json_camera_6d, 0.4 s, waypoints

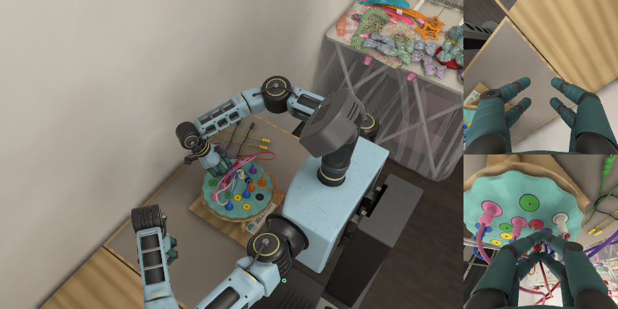R -23 55 1467, 51 52 69, -3 -79 61, 0, tips 18 -4 132, 19 6 133, -19 5 132, -19 -7 132. L -206 293 1203, 0 61 79, -98 15 -12, 30, tips 18 23 131, 19 -23 131, -19 -23 131, -19 23 131. Base. Camera 1360, 0 -61 -79
{"right": {"position": [-0.023, 0.055, 1.467], "rotation": [-0.860, 0.334, 0.386, -0.031, -0.789, 0.613], "gripper": 0.000, "thumb": [0.018, -0.004, 0.132], "index": [0.019, 0.006, 0.133], "middle": [-0.019, 0.005, 0.132], "ring": [-0.019, -0.007, 0.132]}, "left": {"position": [-0.206, 0.293, 1.203], "rotation": [0.188, 0.776, -0.602, -0.982, 0.147, -0.117], "gripper": 0.030, "thumb": [0.018, 0.023, 0.131], "index": [0.019, -0.023, 0.131], "middle": [-0.019, -0.023, 0.131], "ring": [-0.019, 0.023, 0.131]}, "base": [0.000, 0.000, 0.000]}

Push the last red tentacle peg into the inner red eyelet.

{"right": {"position": [-0.023, 0.054, 1.467], "rotation": [-0.860, 0.334, 0.387, -0.030, -0.789, 0.614], "gripper": 0.000, "thumb": [0.018, 0.019, 0.118], "index": [0.019, -0.030, 0.107], "middle": [-0.019, -0.029, 0.109], "ring": [-0.019, 0.025, 0.110]}, "left": {"position": [-0.206, 0.292, 1.203], "rotation": [0.187, 0.776, -0.603, -0.982, 0.146, -0.118], "gripper": 0.030, "thumb": [0.018, 0.023, 0.131], "index": [0.019, -0.023, 0.131], "middle": [-0.019, -0.023, 0.131], "ring": [-0.019, 0.023, 0.131]}, "base": [0.000, 0.000, 0.000]}
